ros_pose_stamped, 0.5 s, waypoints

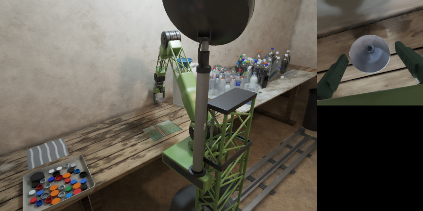R 838 -323 779, 17 -8 -98, -8 -99 6, 102. Base. Camera -536 836 1569, 69 -58 -43, -65 -75 -4
pose: {position: {x: 0.8381, y: -0.3231, z: 0.7788}, orientation: {x: 0.995, y: -0.039, z: 0.085, w: 0.035}}
gripper: {position: 0.1017}
base: {forward: 0.0000, left: 0.0000, turn_left: 0.000}

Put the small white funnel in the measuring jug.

pose: {position: {x: 0.8381, y: -0.3231, z: 0.7787}, orientation: {x: 0.995, y: -0.039, z: 0.085, w: 0.035}}
gripper: {position: 0.0717}
base: {forward: 0.0000, left: 0.0001, turn_left: 0.000}
